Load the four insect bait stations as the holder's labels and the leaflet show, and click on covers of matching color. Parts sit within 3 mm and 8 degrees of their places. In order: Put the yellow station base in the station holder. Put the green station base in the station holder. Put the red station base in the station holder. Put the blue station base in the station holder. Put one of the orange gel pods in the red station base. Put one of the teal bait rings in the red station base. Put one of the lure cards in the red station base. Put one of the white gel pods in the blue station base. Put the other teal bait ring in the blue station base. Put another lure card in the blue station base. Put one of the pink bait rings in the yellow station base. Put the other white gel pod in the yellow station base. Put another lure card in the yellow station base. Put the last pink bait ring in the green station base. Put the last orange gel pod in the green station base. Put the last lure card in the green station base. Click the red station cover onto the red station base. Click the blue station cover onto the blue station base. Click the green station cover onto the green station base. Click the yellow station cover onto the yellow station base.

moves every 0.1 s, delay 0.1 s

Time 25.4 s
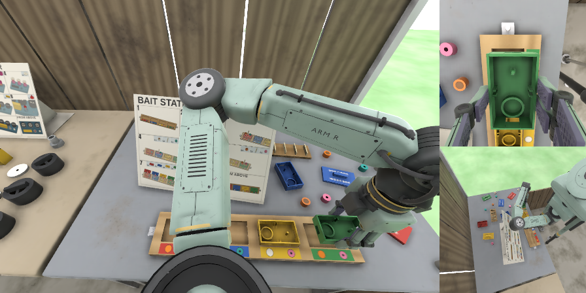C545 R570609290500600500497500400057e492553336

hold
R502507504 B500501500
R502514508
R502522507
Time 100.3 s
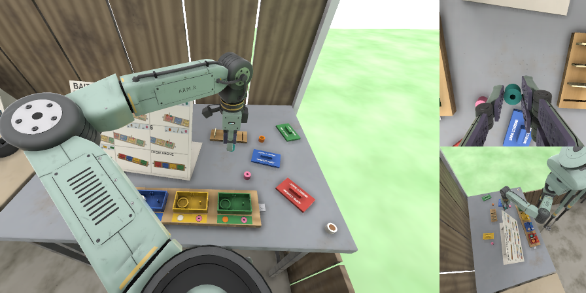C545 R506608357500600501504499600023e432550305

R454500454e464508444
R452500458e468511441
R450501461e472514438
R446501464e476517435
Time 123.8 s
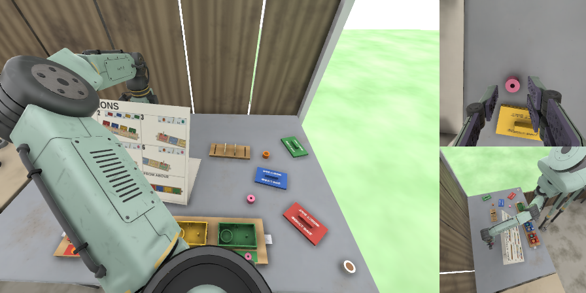C545 R430617393500600500503500600039e440537305

R500523500e487518500
R500526500e487519500
R500517500e491513500
R501507500e496506500
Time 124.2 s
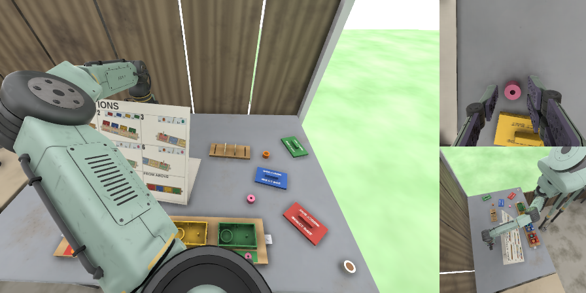C545 R430623393500600500503500600039e437542305

hold
hold
R499500500500500500480
hold
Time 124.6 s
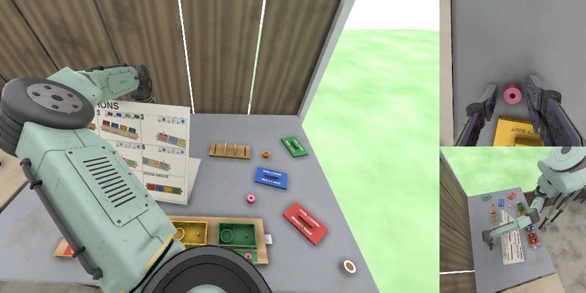C545 R430626393500600500503500600039e436543305

hold
hold
hold
hold
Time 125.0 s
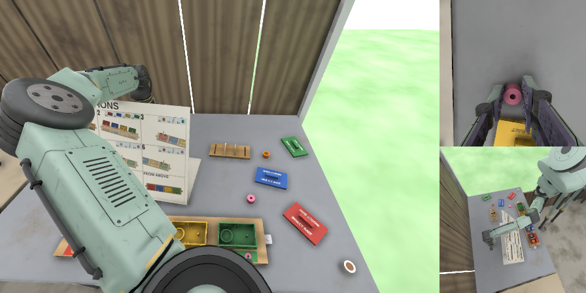C545 R430626393500600500503500600023e435544305

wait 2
R501488500e498499497
R503475499e496498494
R513463495e494495490
R526461491e493494487
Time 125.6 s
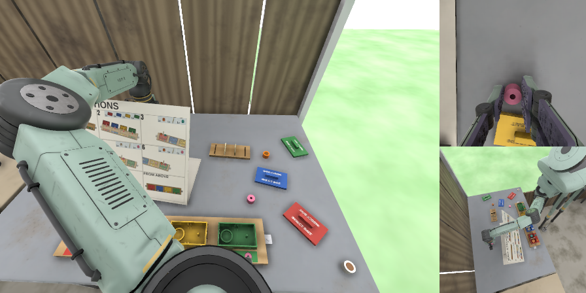C545 R431623393500600500503500600023e435543304

R541469486e490499487
R552482482e487509490
R558493481e485520495
R560497482e487529504
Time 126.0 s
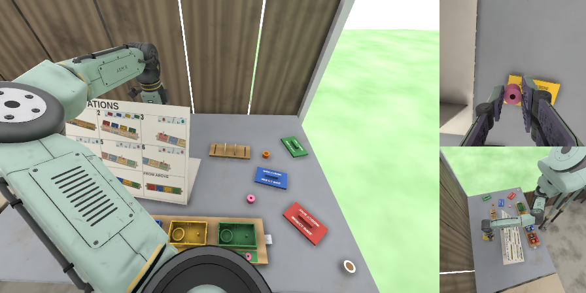C545 R446609388499600501503499600023e431542298

R560500483e492530510
R561501483
R561501481
R559500479e512494512
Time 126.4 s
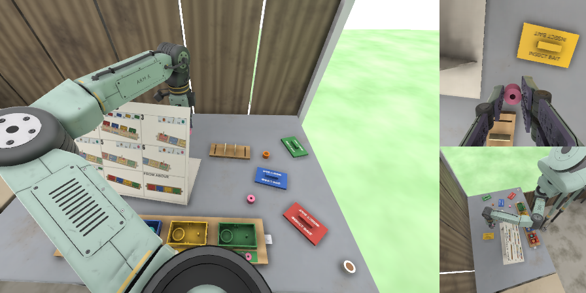C545 R467608381500600501503499600023e427552301

R556501475e509501512
R552501473e507507512
R545501474e507506511
R537500478e508500509
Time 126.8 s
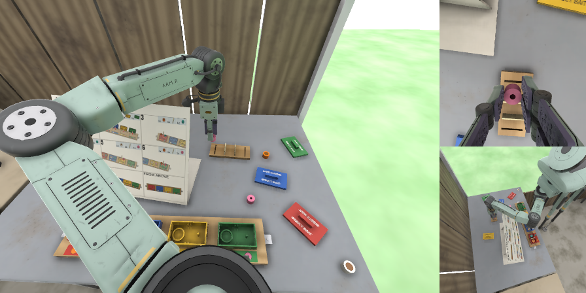C545 R493609371499600501503499600023e431552306

R527500483e507498507
R519500488e506497505
R510500494
hold
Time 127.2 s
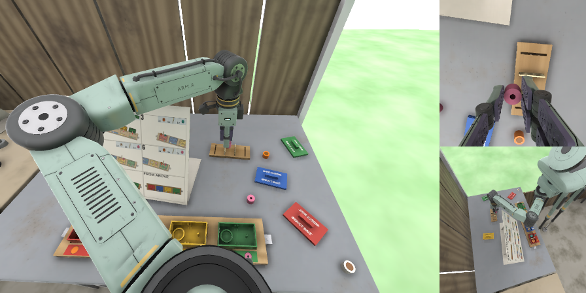C545 R506608363500600500503500600023e434552309

hold
hold
B496501500
B485503500
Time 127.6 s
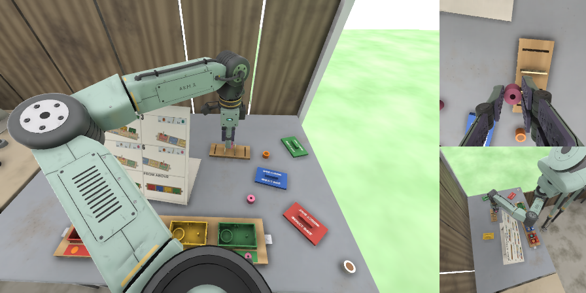C545 R507608363500600500503500600023e434551309

B469506500
B455509500
B445511500
B443511500
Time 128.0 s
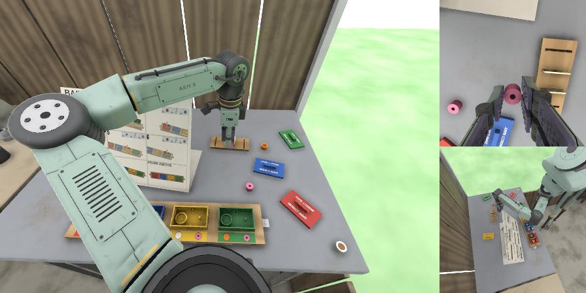C545 R506609363500600500503500600023e434551312

B448510500
B457508500
B471505500
B487502500
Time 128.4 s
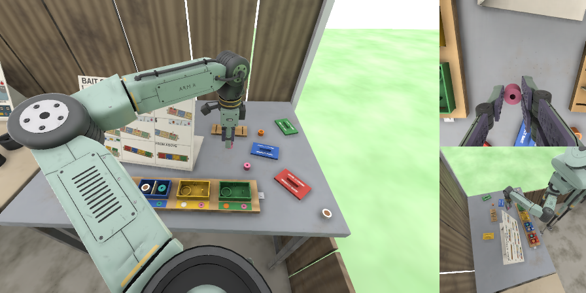C545 R506608363500600500503500600023e434551309

hold
hold
hold
hold
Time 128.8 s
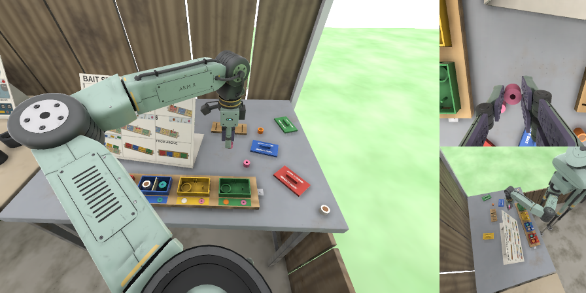C545 R506609363500600500503500600023e434551308

hold
hold
R493500489
R485500477
R475501463
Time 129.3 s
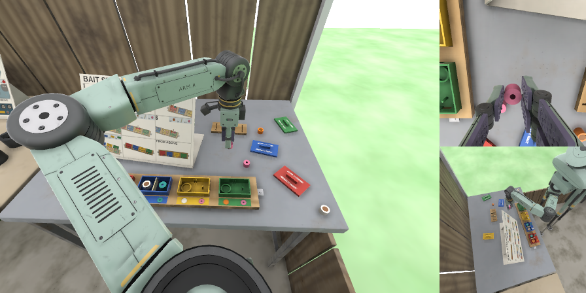C545 R506608361500600500503500600023e433551308

R469501453e468502456
R465503448e467502447
R466505449e471505446
R471509455e476509451
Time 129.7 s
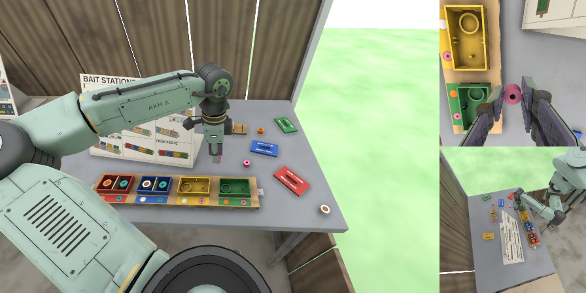C545 R494609344500600501503499600023e421552290

R476512463e481511459
R486515479e490510478
R494517491e495509492
R499512499e499504500
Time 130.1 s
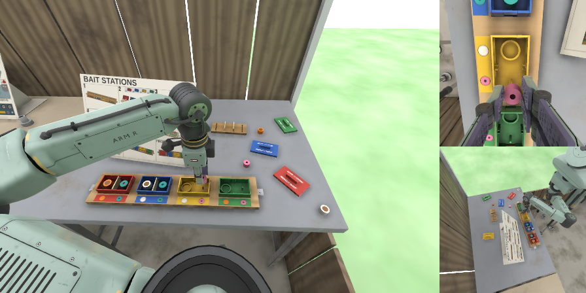C545 R484614329500600501503499600023e413557273

hold
hold
hold
R500500500
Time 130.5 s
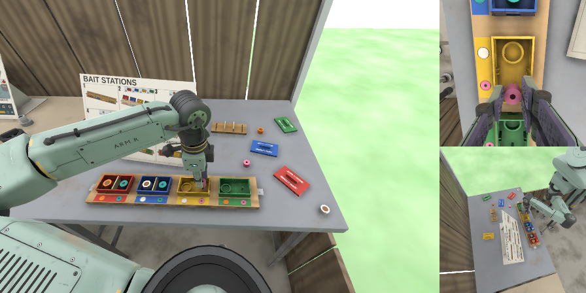C545 R484617329500600500503500600023e412557273

hold
hold
R500500501
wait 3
R500501500
R500503499
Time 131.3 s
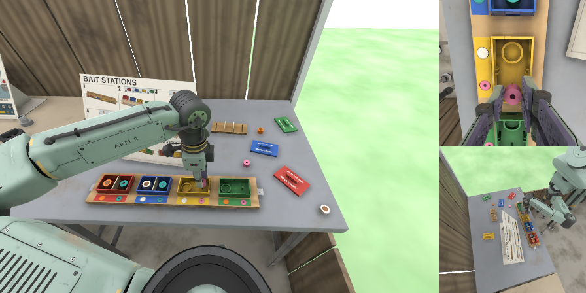C545 R484617329500600500503500600023e412557274

R500505499
R500506499
R500506500
R500506500
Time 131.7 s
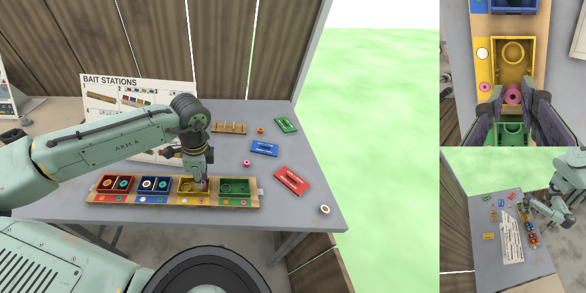C545 R484619328500600500503500600023e412558274

R501506500
R501506500
R500505500
R499504500
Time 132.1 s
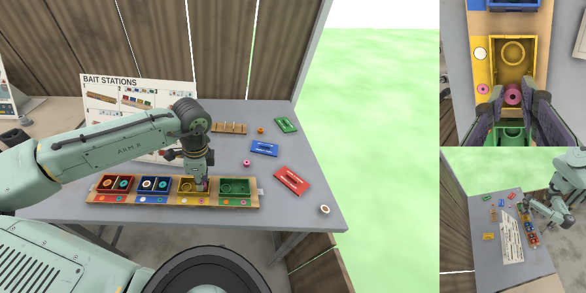C545 R484621329500600500503500600023e412559274

R500502500500500500510
R500501500500500500504
hold
hold
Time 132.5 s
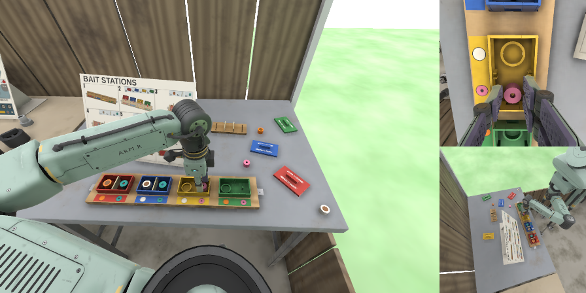C545 R484622329500600500503500600027e412560274

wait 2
R500488500
R504475500500500500513
R520469499e510479513
R539472497e518474529
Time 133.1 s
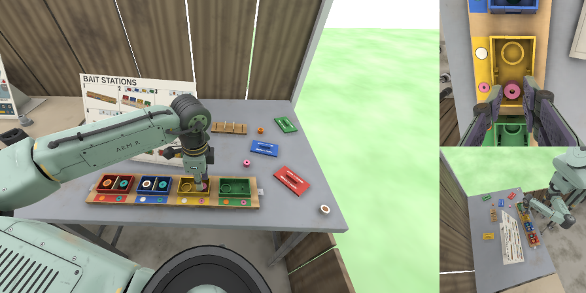C545 R484617329500600500503500600028e412558274

R554481496e525480545
R560490495e529493556
R564496492e535495559
R563499489e539502559
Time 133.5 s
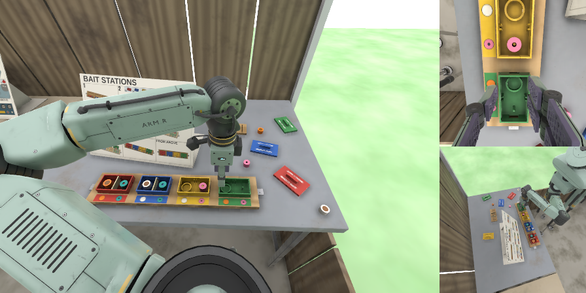C545 R504608327499600500503500600040e422551291

R563501486e544501556
R561501486e549509555
R562500486e556503549
R563500486e560499542
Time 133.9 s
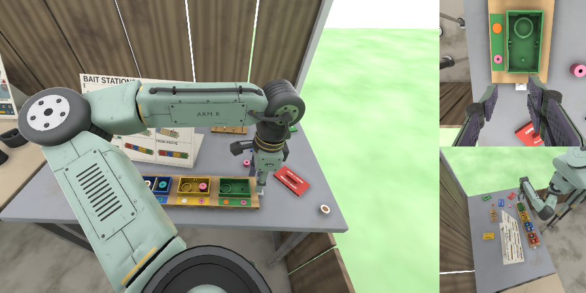C545 R530608322499600500503500600040e440551314

R562500486e563504538
R563501486
R563503487
R559506488
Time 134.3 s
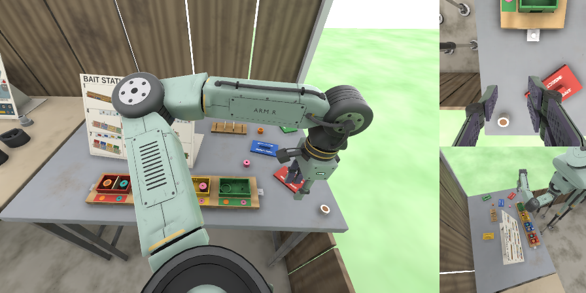C545 R555608316499600500503500600040e466552330

R550509489
R540513492e541501506
R524516496e523502503
R511517499
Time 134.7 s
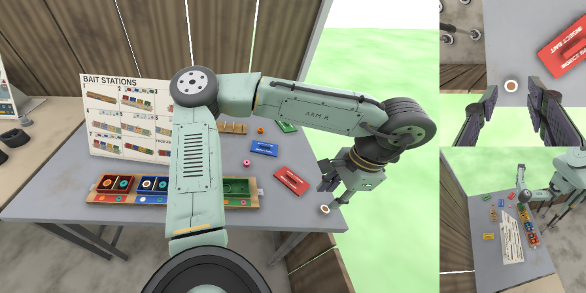C545 R576612311499600500503500600040e490551335

R501511500
R499504501
hold
hold
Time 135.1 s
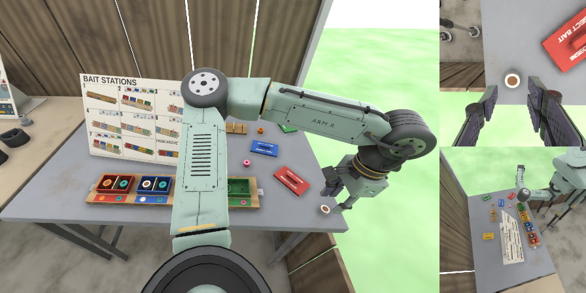C545 R579617311500600500503500600040e492552336

R502507499
R504515499
R504520499
R502519500
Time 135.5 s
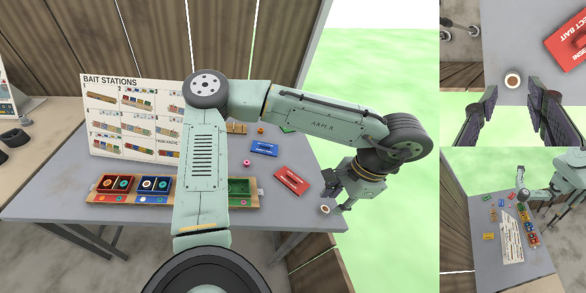C545 R580619311500600500503500600040e493554336

R500515500
R500510500
hold
R500502500
